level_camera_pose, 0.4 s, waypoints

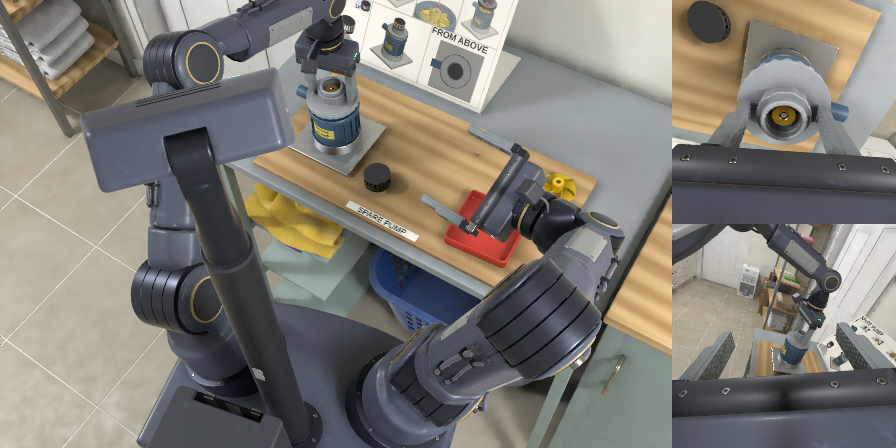R 101 882 681, -74 7 67, 59 -42 69, 110. L -94 1081 1040, 0 100 0, -92 0 40, 70. Camera 1244, -7 83 56, 100 8 0
R525721420426507567559458569110 L477770510500600500408500540070

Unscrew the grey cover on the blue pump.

L476770510500600500468500595070
